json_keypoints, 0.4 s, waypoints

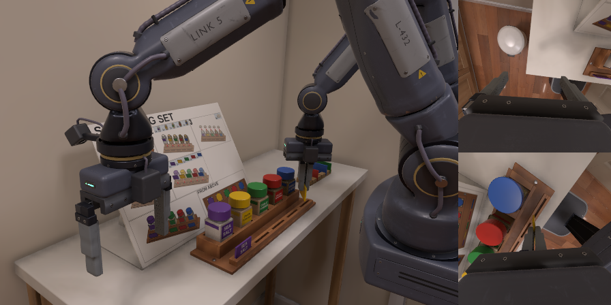R 342 -7 87, 0 -1 -100, -83 -55 0, 3. L 398 516 157, 0 0 -100, 0 -100 0, 110. Base. Camera 59 808 427, 51 -81 -29, -84 -54 3
{"right": {"points": [341.8, -6.0, 206.7, 351.4, -0.7, 86.6, 332.3, -13.3, 86.7]}, "left": {"points": [398.2, 515.8, 277.3, 398.0, 450.7, 157.3, 398.0, 580.7, 157.3]}, "base": [0.0, 0.0, 0.000]}

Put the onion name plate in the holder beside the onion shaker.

{"right": {"points": [346.3, 91.1, 205.5, 356.4, 92.8, 85.5, 336.8, 89.1, 85.4]}, "left": {"points": [398.1, 515.8, 277.3, 397.9, 450.7, 157.4, 397.9, 580.7, 157.3]}, "base": [0.2, -0.1, 0.000]}
